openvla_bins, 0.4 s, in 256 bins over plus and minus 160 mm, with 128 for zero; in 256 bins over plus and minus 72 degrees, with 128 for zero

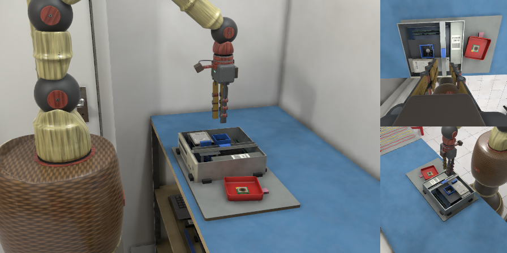R 104 -40 1329, 0 92 39, 25 38 -89, 33. Camera 686, 1 -92 -39

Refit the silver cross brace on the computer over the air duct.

128 125 126 128 128 128 64
